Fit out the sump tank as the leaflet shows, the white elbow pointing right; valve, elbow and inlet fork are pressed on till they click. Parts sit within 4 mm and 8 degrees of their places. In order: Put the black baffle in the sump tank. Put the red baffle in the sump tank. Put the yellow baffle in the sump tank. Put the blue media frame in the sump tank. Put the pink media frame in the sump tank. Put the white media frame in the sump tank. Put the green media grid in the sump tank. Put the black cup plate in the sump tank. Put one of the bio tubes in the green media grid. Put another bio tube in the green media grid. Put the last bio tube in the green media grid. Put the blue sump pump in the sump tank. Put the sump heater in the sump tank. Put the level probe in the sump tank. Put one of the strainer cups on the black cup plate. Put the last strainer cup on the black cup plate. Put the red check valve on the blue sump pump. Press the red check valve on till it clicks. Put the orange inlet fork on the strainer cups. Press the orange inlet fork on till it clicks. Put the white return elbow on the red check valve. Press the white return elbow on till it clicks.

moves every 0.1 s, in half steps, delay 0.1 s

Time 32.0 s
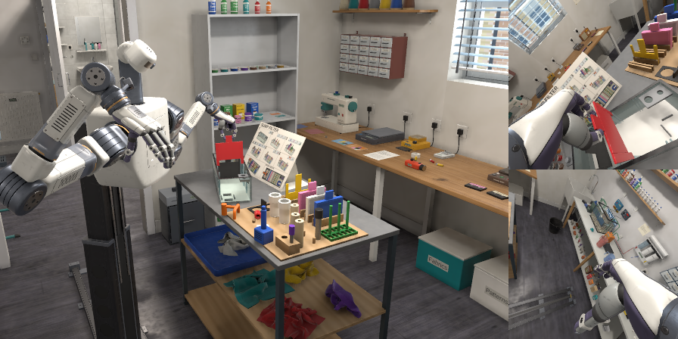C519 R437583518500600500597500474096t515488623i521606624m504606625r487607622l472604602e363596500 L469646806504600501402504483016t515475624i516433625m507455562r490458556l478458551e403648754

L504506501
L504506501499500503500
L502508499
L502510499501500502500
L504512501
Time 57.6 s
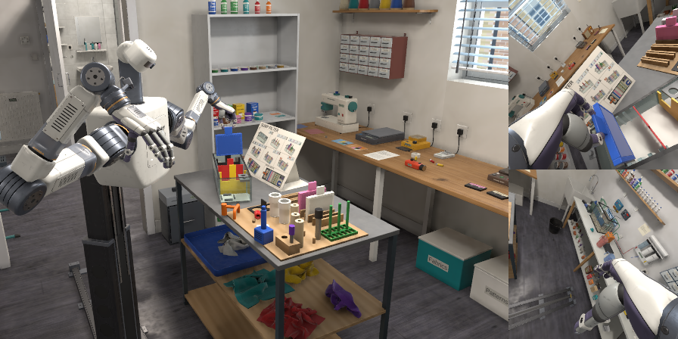C519 R437583518500600500597500474096t515488623i521606624m504606625r487607622l472604602e363596500 L468638827503600500401503484022t515480625i515430625m506455563r490457556l478458551e416635764

L497524505
L500514500
L500506500
hold
hold
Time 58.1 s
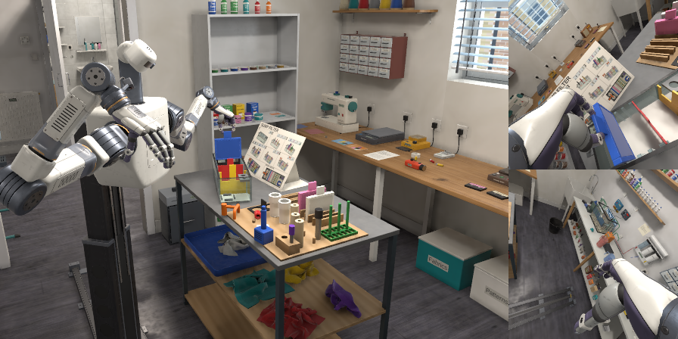C519 R437583518500600500597500474096t515488623i521606624m504606625r487607622l472604602e363596500 L466645829502600500401502484022t515480625i515430625m506455563r490457556l478458551e415637763

hold
hold
hold
L499502498
L499504498
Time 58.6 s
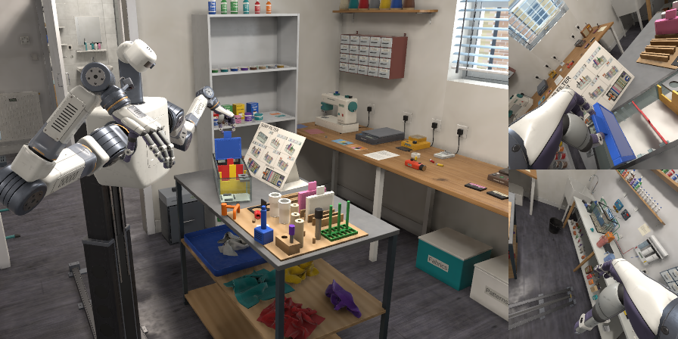C519 R437583518500600500597500474096t515488623i521606624m504606625r487607622l472604602e363596500 L466645829502600500401502484022t515480625i515430625m506455563r490457556l478458551e415637763

L500506500499500498500
L500506500
L496506499
L496506499
L500506500501498502500
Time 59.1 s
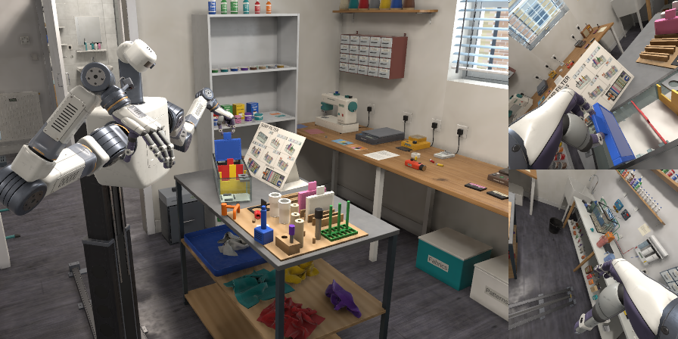C519 R437583518500600500597500474096t515488623i521606624m504606625r487607622l472604602e363596500 L466646829503600500401503484022t515480625i515430625m506455563r490457556l478458551e415638763

L503506501
L504506501501500502500
L504506501
L502506499499500503500
L502508499
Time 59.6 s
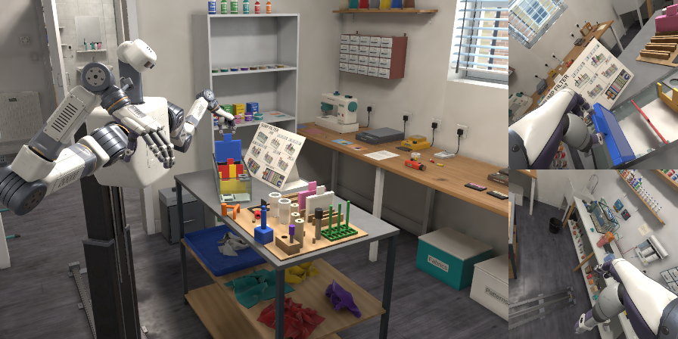C519 R437583518500600500597500474096t515488623i521606624m504606625r487607622l472604602e363596500 L467648829502600500401502484022t515480625i515430625m506455563r490457556l478458551e415638762

L502508499
L502506499
hold
hold
L500500500
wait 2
L500518500
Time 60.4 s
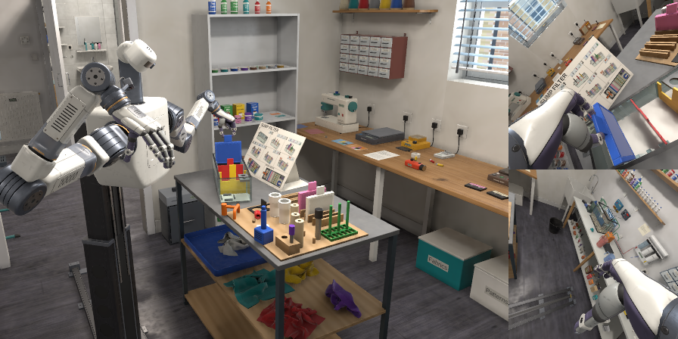C519 R437583518500600500597500474096t515488623i521606624m504606625r487607622l472604602e363596500 L467650829501600500401501484022t515480625i515430625m506455563r490457556l478458551e415639762

L500538500
L501548502
L501548502
L500550500
L500550500
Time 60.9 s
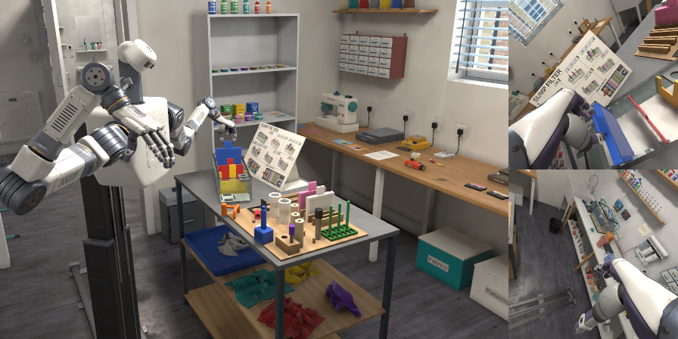C519 R437583518500600500597500474096t515488623i521606624m504606625r487607622l472604602e363596500 L467659829501600500401501484022t515480625i515430625m506455563r490457556l478458551e414642760

L500548500
L498548501
L498540501
L500532500
L500524500
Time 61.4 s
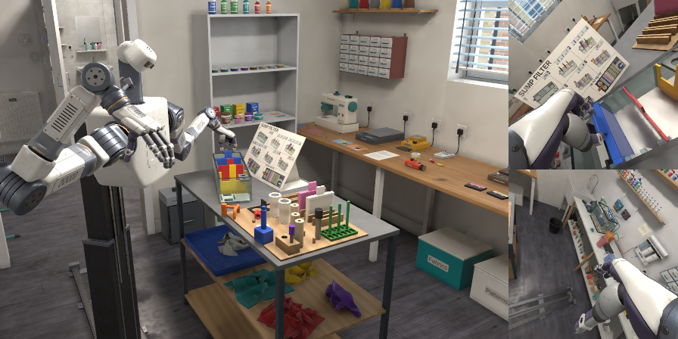C519 R437583518500600500597500474096t515488623i521606624m504606625r487607622l472604602e363596500 L467671829501600500401501484022t515480625i515430625m506455563r490457556l478458551e414647757

L501518502
L500510500
hold
hold
hold
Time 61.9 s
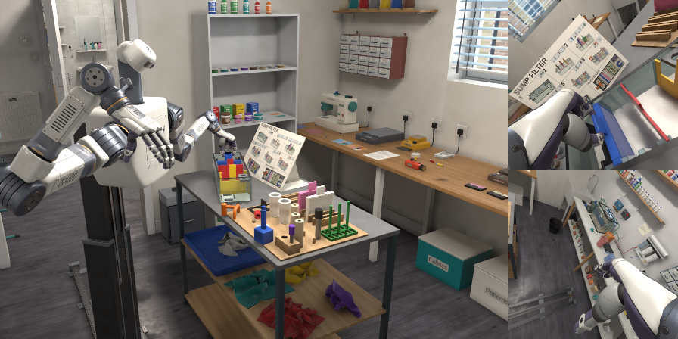C519 R437584518500600500597500474096t515488623i521606624m504606625r487607622l472604602e363596500 L467675829501600500401501484022t515480625i515430625m506455563r490457556l478458551e414648756

L499504503t500493499i501506499
L501498502t500499500i500500501
L500486500t500502500i500498500
L501468497t500504500i500496500
L511446488t500510499i500489499m500501503r500501502l500501501
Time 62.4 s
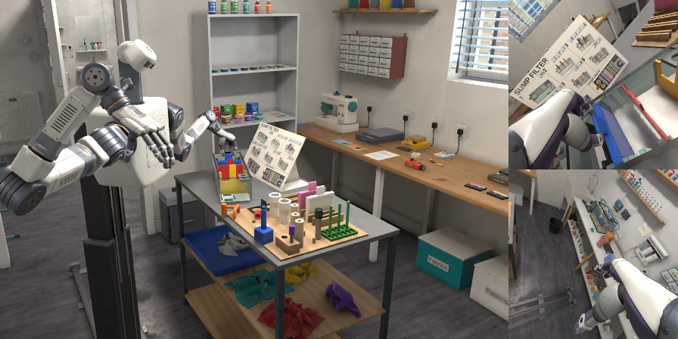C519 R437583518500600500597500474096t515488623i521606624m504606625r487607622l472604602e363596500 L467674829501600500401501484025t514481625i514428626m506455563r490457556l478458551e414647756

L523438474500498500500t500512500i500486500m500501507r500500504l501502505
L545458450500496500500t500508500i500490500m500502507r500501503l500501503
L564486429498494501500t501503500m500500506r500502506l501502503
L573500420498492501500m500500505r500502505l501502503
L571504421500492500500r500501505
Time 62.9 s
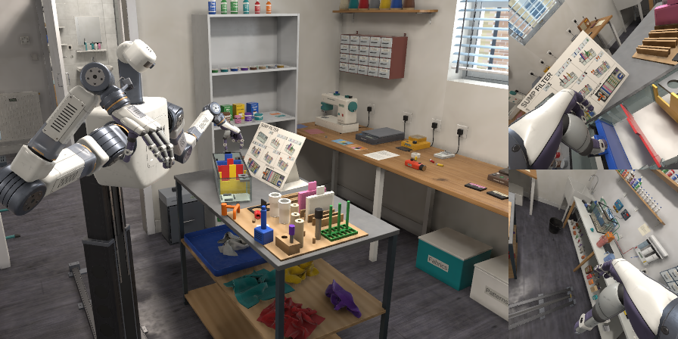C519 R437583518500600500597500474096t515488623i521606624m504606625r487607622l472604602e363596500 L476663819501600500402501481042t514493625i515415626m506457570r490459561l478460555e416650754

L571504421500494500500r500500502l500500502
L571502421500494500500t500499500m500500501r500500502l500500501
L573500420497492499500l500500501
L571502421497492499500l500500501
L572502423500494500500
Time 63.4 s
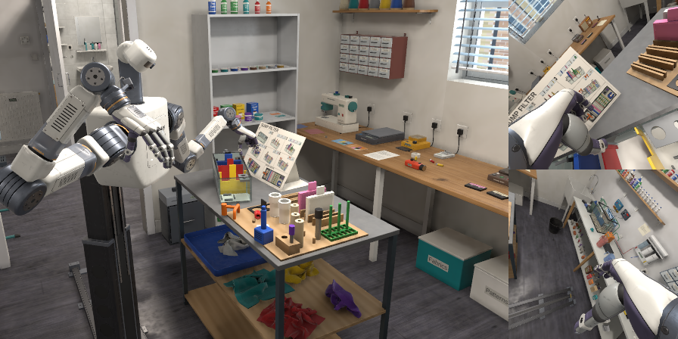C519 R437583518500600500597500474096t515488623i521606624m504606625r487607622l472604602e363596500 L496664797501600500404500474042t515492624i515415626m506457574r490460566l479462558e421658746

L571502421500494500500l500499501
L571502421500494500500
L571502421500494500500
L572502423500492500500
L572502423500492500500
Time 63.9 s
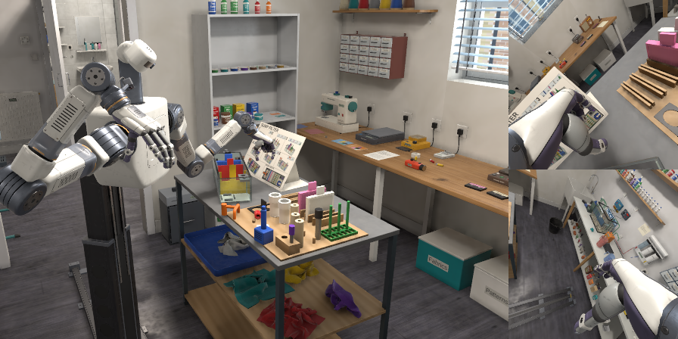C519 R437583518500600500597500474096t515488623i521606624m504606625r487607622l472604602e363596500 L516665775500600500405500468041t515492624i515415626m506457574r490460566l478461560e430661741

L571502421500494500500
L569502421499494498500
L571502421499492498500
L571502421500492500500
L571502421498494501500
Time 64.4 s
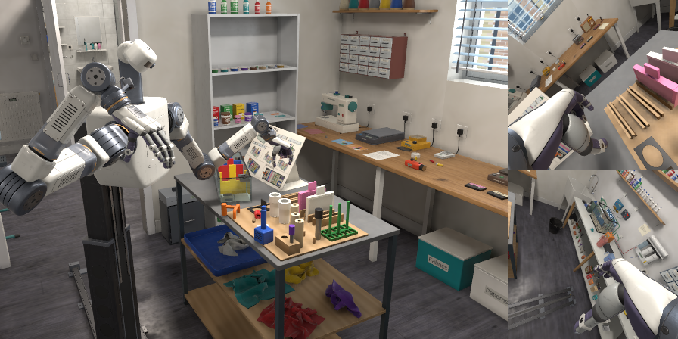C519 R437583518500600500597500474096t515488623i521606624m504606625r487607622l472604602e363596500 L536665754500600500408500461041t515492624i515415626m506457574r490460566l478461560e445661735

L571502421498494501500
L572502423500492500500
L571502421500492500500
L568502424500494500500
L560504431499494498500
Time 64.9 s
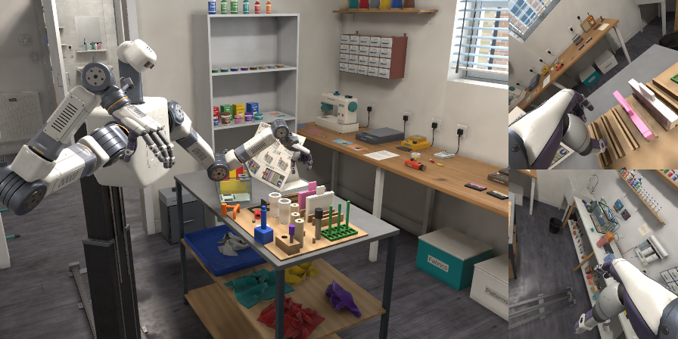C519 R437583518500600500597500474096t515488623i521606624m504606625r487607622l472604602e363596500 L555666732499600500411499455041t515492624i515415626m506457574r490460566l478461560e462658723

L543514451
L522524476
L508518493500500500500
hold
hold
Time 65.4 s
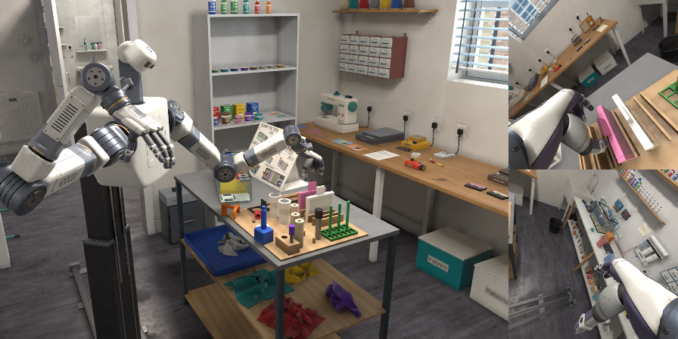C519 R437584518500600500597500474096t515488623i521606624m504606625r487607622l472604602e363596500 L565669721500600500412499452041t515492624i515415626m506457574r490460566l478461560e469657715

hold
hold
L500518500t500496500i501504500
L499534503502500499500
L499536503t499496500i500504500
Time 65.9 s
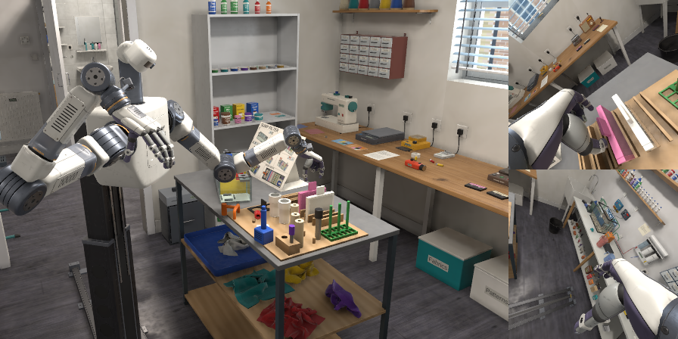C519 R437583518500600500597500474096t515488623i521606624m504606625r487607622l472604602e363596500 L565671721500600500412500452040t515491624i515415626m506457574r490460566l478461560e469657715

L500528500t500496500i500505500
L500516500i500505500
Lt500497500i500505500
Lt500496500i500505500
Lt500496500i500505500
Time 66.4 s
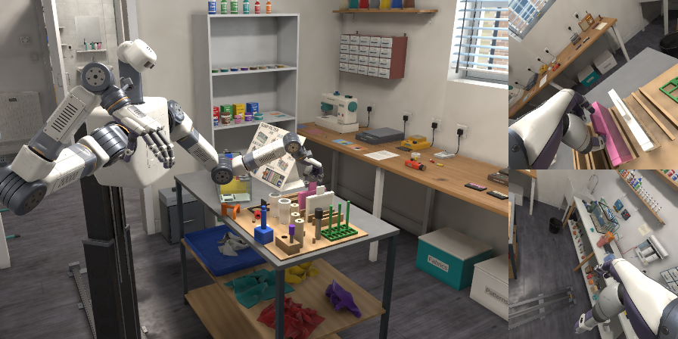C519 R437583518500600500597500474096t515488623i521606624m504606625r487607622l472604602e363596500 L565677721500600500412500452031t515485624i515423626m506457574r490460566l478461560e467659715

L500500500t500496500i500505500
Lt500496500i500505500
Lt500496500i500506500
Lt500499500i500502500
L500494500t500495499i500506498m500500499r500500499l500500499
L500486500t500490498i501510497m500500497r500500497l501500497
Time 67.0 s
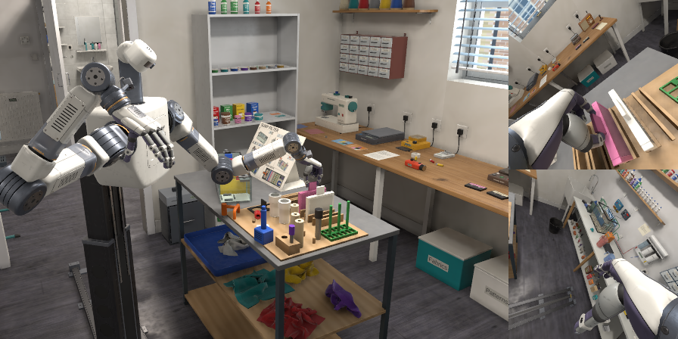C519 R437583518500600500597500474096t515488623i521606624m504606625r487607622l472604602e363596500 L565677721500600500412500452023t515481625i515429626m506457574r490460566l478461560e467659715

L500472500t500488498i501511497
L498456501t501487498i501511498m500500497r500500497l501499497
L495438504m500500497r500500497l501500498
L491428511m500500497r500500497l500500498
L478424524500502500500m500500497r500500497l500500498
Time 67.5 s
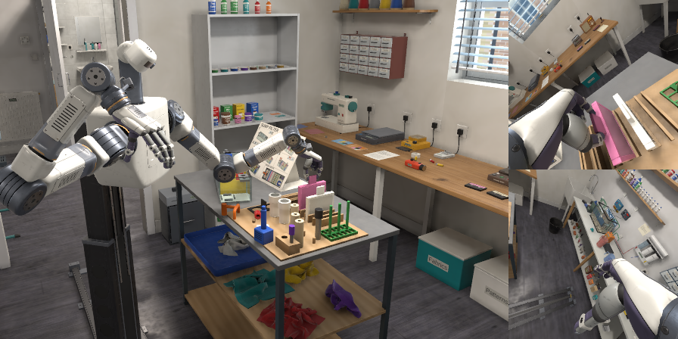C519 R437583518500600500597500474096t515488623i521606624m504606625r487607622l472604602e363596500 L565667721500600500412500452022t515480624i515430625m506457570r490460562l479460556e470656716

L465432536500504500500
L451444551500506500500t501489498m500500497r500499497l500499498
L438456564500506500500
L432466570500506500500m500500497l500499498
L429470573500508500500m500499498r499499498
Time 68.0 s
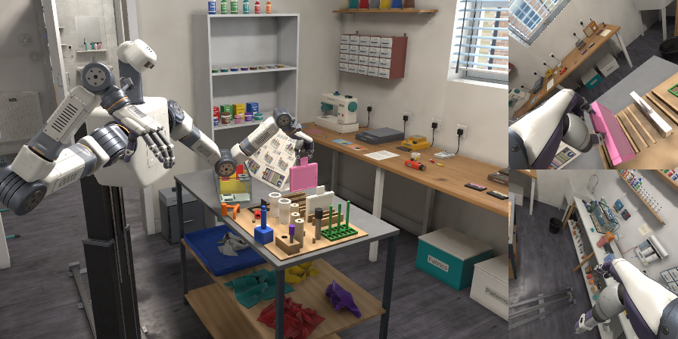C519 R437583518500600500597500474096t515488623i521606624m504606625r487607622l472604602e363596500 L554650733501600501411501455022t515480624i515430625m506457565r490459558l479459553e468654724

L427472574500508500500
L427474574500506500500
L428474576500506500500m500499499r500498499l500499499
L429472573501508502500
L428472576501508502500
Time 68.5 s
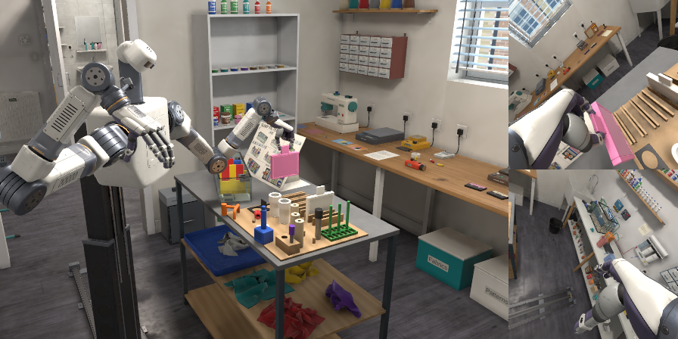C519 R437583518500600500597500474096t515488623i521606624m504606625r487607622l472604602e363596500 L536644751501600501408502461022t515480624i515430625m506456563r490458556l478459551e456654736

L428474576500508500500
L427474574500508500500e462488537
L427472574500506500500e442476556
L428472576500506500500e426466565
L429472573500508500500e423462560
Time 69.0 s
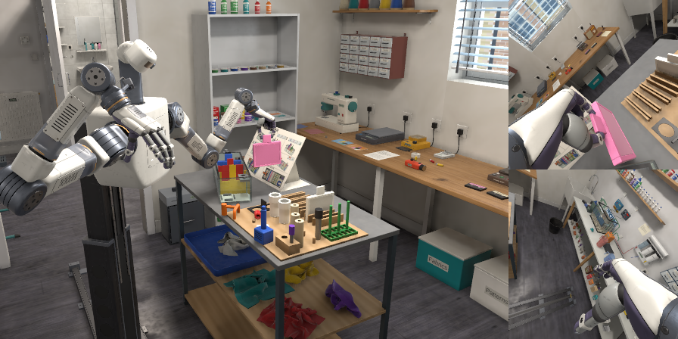C519 R437584518500600500597500474096t515488623i521606624m504606625r487607622l472604602e363596500 L514635773502600500405502468023t515480624i515430625m506455563r490457556l478458551e443651748

L429474573500508500500e424462551
L429474573500506500500e428460544
L427472574500506500500e429456540
L427472574500506500500e431454535
L428472576502508499500e444456528
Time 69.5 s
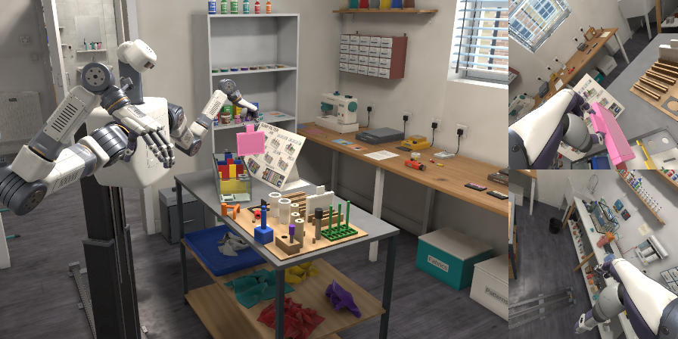C519 R437583518500600500597500474096t515488623i521606624m504606625r487607622l472604602e363596500 L494628793502600500403502475023t515480624i515430625m506455563r490457556l478458551e423640761

L429474573502508499500e454460521
L432480570500506500500t499489498i502512497e455458518
L435486567500506500500e462464514
L445500557e475478508
L456514546501504502500
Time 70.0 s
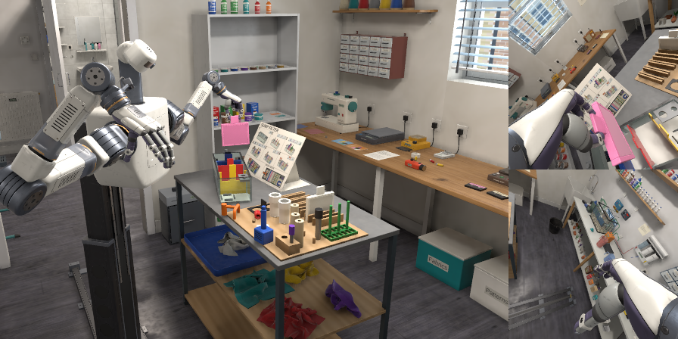C519 R437583518500600500597500474096t515488623i521606624m504606625r487607622l472604602e363596500 L477622811503600500402503481023t514480624i515430625m506455563r490457556l478458551e410629767

L470530531
L484542516t502488498
L494550506502500499500
L499552503
L500550500
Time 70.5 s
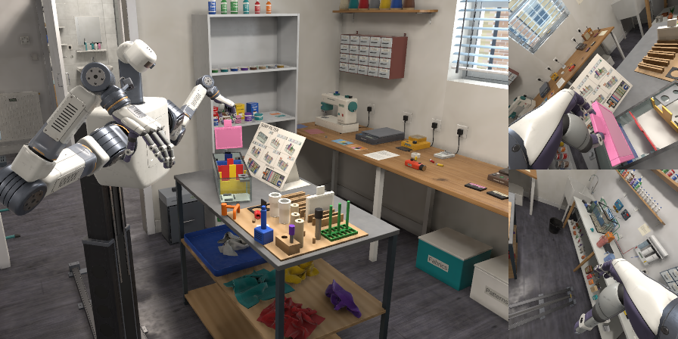C519 R437583518500600500597500474096t515488623i521606624m504606625r487607622l472604602e363596500 L468631821502600500401503484023t514480624i515430625m506455563r490457556l478458551e406631766

L500548500
L500544500
L500532500
L499522498
L499512498
